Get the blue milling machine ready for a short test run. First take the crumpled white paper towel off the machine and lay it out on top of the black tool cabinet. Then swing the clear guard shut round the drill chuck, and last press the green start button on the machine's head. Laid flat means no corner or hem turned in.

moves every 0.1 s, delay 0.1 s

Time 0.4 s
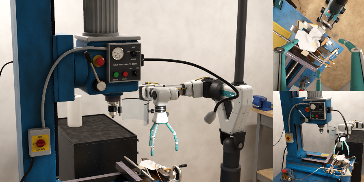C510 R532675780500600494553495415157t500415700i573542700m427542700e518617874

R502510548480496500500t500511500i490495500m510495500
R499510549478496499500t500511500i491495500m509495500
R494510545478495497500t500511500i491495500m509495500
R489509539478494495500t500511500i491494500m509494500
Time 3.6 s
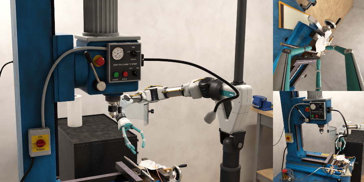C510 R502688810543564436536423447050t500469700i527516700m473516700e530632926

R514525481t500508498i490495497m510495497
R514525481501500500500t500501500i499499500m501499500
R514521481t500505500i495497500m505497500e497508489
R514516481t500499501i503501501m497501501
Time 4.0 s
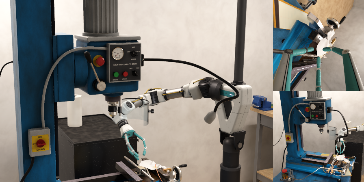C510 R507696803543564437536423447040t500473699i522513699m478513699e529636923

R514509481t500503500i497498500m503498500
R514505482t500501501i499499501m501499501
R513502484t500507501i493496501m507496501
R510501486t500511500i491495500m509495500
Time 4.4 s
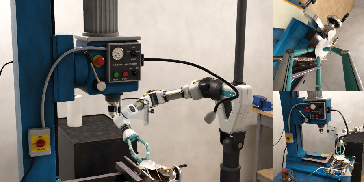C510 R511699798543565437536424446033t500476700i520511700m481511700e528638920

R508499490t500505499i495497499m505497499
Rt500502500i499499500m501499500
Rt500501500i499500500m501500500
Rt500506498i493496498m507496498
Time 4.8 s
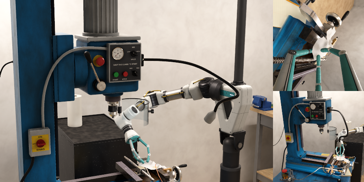C510 R512699795543565437536424446020t500483700i514508699m486508699e528638919

R501499500t500502500i499499500m501499500
Rt500502500i498499500m502499500
Rt500505499i495497498m505497498
Rt500500501i499500500m501500500
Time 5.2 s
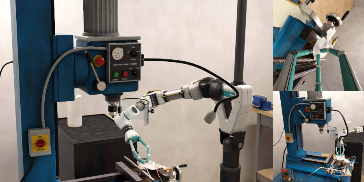C510 R512699795543565437536424446010t500488699i510505698m490505698e528638919

Rt500502499i497498499m503498499
Rt500501500
R501494501i497498500m503498500
R500485503i498499500m502499500
R498474507499501500500t500501500
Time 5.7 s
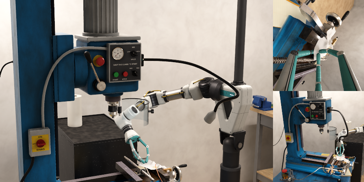C510 R512699795543565437536424446003t500490698i506503698m494503698e528638919

R496465513499503500500t500502500i498499500m502499500
R494460519499505500500
R492458526499508500500e510477532
R491459528499509499500t500502499i498499499m502499499
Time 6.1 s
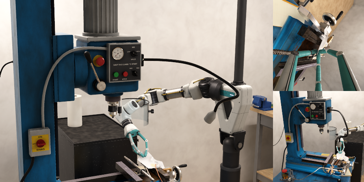C510 R510688800541564435534423446001t500491698i506503698m495503698e530632926

R492464527499509499500
R494472521499507499500
R497483512t500502500
hold
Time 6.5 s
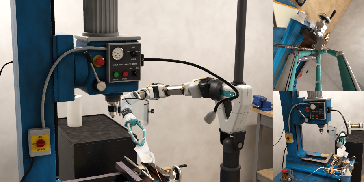C510 R506677808534563430528422444001t500492698i505503698m495503698e533627935

hold
hold
hold
hold
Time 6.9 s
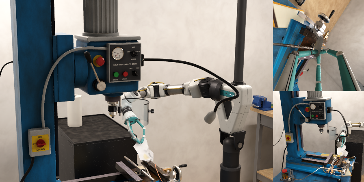C510 R506675809534563430527422444001t500492699i505503698m495503698e534627935

R498498508501504501500
R494496517503508501500
R489494530505514501500
R486492538507518502500
R483492544508521502500
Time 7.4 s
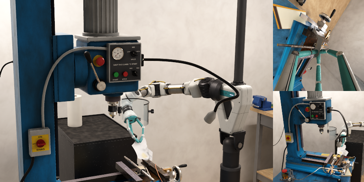C510 R503675815527565429522424438001t500492699i505503698m495503698e538623942

R482492546508522502500
R482492547507523501500
R483493547507523501500
R483494547506524501500
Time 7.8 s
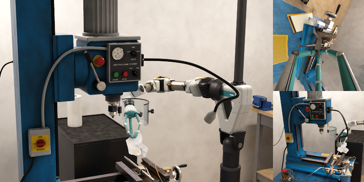C510 R495673831507572431506431428001t500492699i505503698m495503698e548616954

R484495547505524501500
R485496546504524500500
R486497546503524500500
R486498545502524499500
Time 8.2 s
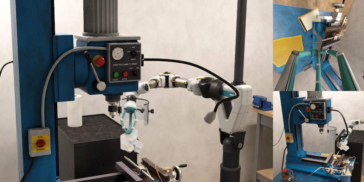C510 R488672847488576436486435426001t500492699i505503698m495503698e559610963

R486499545502524499500
R486499545501524499500e528487516
R487499544501524499500e527488514
R487499544501525499500
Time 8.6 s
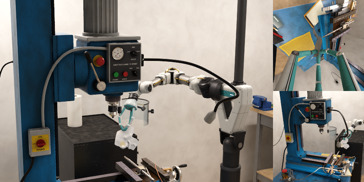C510 R481672863472577443464437431001t500492699i505503698m495503698e569605968

R487499544501525499500
R487500544501525499500
R486499544501524500500
R486499544502524500500
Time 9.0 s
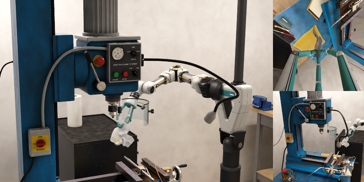C510 R475672879458578454445438444001t500492699i505503698m495503698e576601971

R486499543502524500500
R486499543501525499500
R485500543501525499500
R484499544501525500500
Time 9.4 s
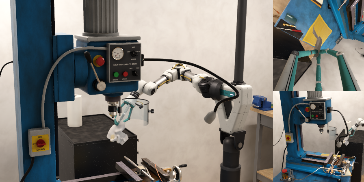C510 R469673894448579468431439460001t500492699i505503698m495503698e580599973

R484499545501524500500
R482500547501524501500e502503501
R481501549501524502500
R478502551502524504500
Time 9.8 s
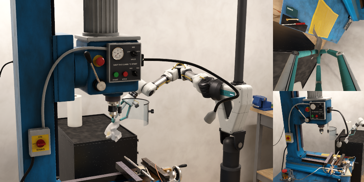C510 R463673911441580485423439481001t500492699i505503698m495503698e581599973

R476502554502524505500
R474503556502524506500
R473504558502523508500
R473505558502521509500
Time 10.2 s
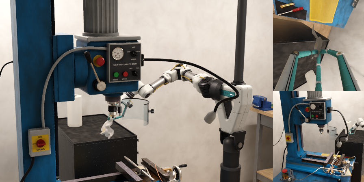C510 R454674931436576503423436501001t500492699i505503698m495503698e579600973

R472505558503520510500
R471505558503519511500
R470506557503518511500
R470506558503518512500
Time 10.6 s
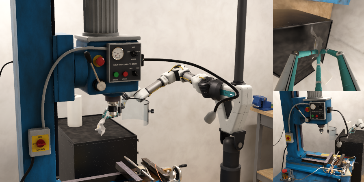C510 R444676952430569521433427516001t500492699i505503698m495503698e576602971

R472507557503518512500
R480512554503519511500
R490518548502519509500
R510525533501518505500
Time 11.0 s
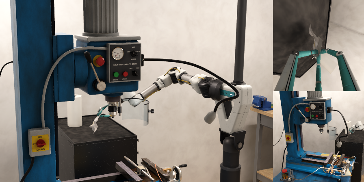C510 R434679972429559538447419527001t500492699i505503698m495503698e569607969

R527529518500515501500
R538531504498511498500e501505501
R539531499498508497500
R535531497497506497500
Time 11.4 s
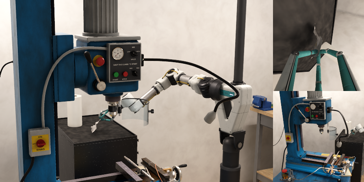C510 R442689979435558549454419535001t500492699i505503698m495503698e570608969

R529531497498504497500
R525529498498502497500
R522528498498501497500
R519525498498500497500t500499500i501500500m499500500
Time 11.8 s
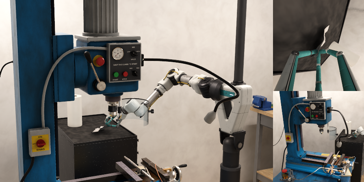C510 R452700979439562550453421539001t500492699i505503698m495503698e571608970

R516521499t500494500i506503501m494503501
R511513499t500491501i509505502m491505502
R506506499499500499500m492505501
hold
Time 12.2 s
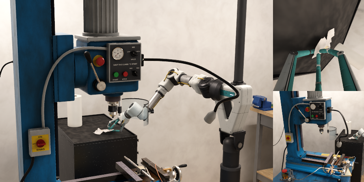C510 R457707978440564549451423540016t500484699i512507699m488507699e571608969

Ri502501500
hold
hold
hold
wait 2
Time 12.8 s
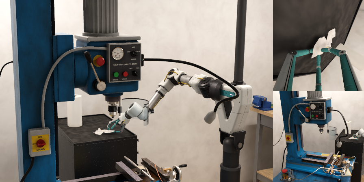C510 R457708978441564549450423541022t500483700i515508700m485509699e570608969

R501497500
hold
hold
R501498499
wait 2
R509499493
R516499488
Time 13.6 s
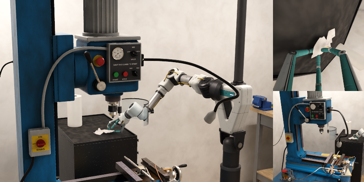C510 R456707978441564549450423541022t500483700i515508700m485509699e571608970

R523499483
R525497481
R525490480
R524480480
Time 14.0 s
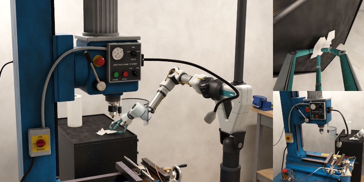C510 R463707973441564549450423541022t500483700i515508700m485509699e573606971

R522468480
R519459478
R513451475501499501500
R508445472501498502500e516492505
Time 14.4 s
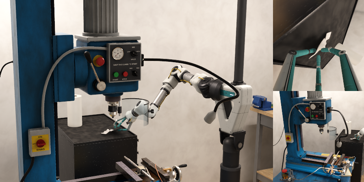C510 R470697966441564549451423541022t500483700i515508700m485509699e579601973

R505443469502497502500e513493504
R504443469502497502500e510496503
R504451472502497501500e507497502
R503460478501498501500
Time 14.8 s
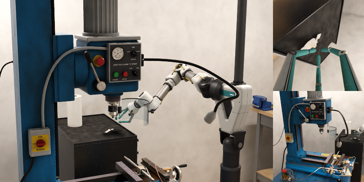C510 R471679956438562548451422538022t500483700i515508700m485509699e583599974

R502474486
hold
hold
hold
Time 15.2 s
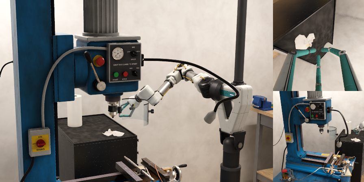C510 R472670952437562547451421537022t500483700i515508700m485509699e584599974

hold
hold
hold
R501500499
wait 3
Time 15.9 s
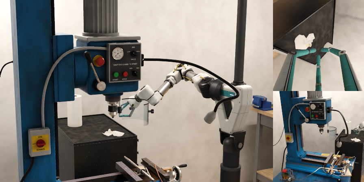C510 R471671952437561547451421537022t500483700i515508700m485509699e584599974

hold
B499507500
B497518501
R503497497 B495532502
B493544503
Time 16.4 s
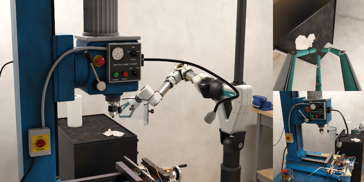C510 R473672950437562547450422537022t500483700i515508700m485509699e588599969

B491554504
B489561505
B489564505
B489565504
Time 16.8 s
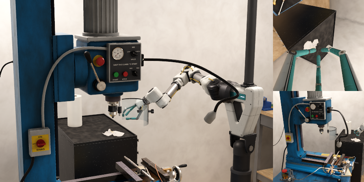C510 R488670928436561546450421536022t500483700i515508700m485509699e602599950

B490562504
B490558504
B491551504
B493542503
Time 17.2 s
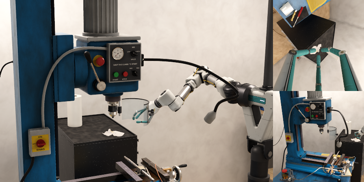C510 R505670906435561546450421535022t500483700i515508700m485509699e617599931

B495530502
B497517501
hold
hold
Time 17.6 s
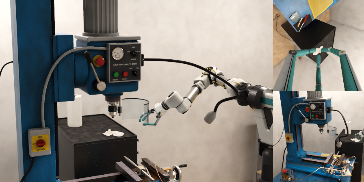C510 R512670897435561546450421535022t500483700i515508700m485509699e623599924

hold
hold
hold
hold
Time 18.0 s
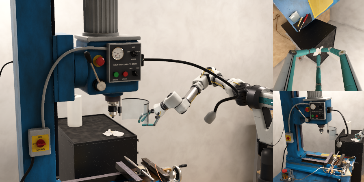C510 R510672900436562545449421536022t500483700i515508700m485509699e623599924

hold
hold
hold
hold
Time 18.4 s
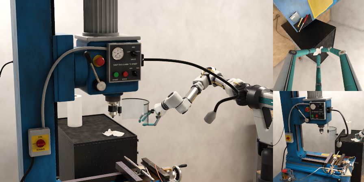C510 R511671898435561545450421535022t500483700i515508700m485509699e623599924

R496498491502497503500t500502500i498499500m501499500
R491498480504495505500t500505500i495497500m504498500
R484497467507491509500t500505500
R478497458509488511500t500505500i495497500m504498500
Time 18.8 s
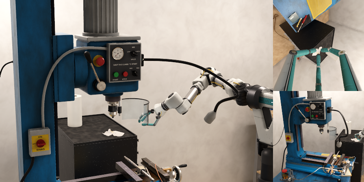C510 R509670895432558544451419531015t500486700i512507700m487507699e619601923

R475497451511486513500t500504500i496498500m504498500
R473497449512485514500t500503500m504498500
R472496448512485515500t500504499i494497498m505497499
R472496448512485515500t500501500i499500500m501499500
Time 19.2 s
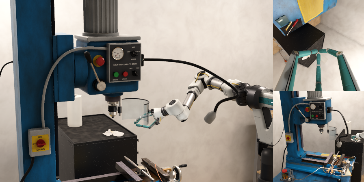C510 R499668879418542539460409514005t500491699i507504700m492505699e608607918

R472496448512485515500
R473496448512485515500i502501501
R477495449511484515500
R482493450511484516500
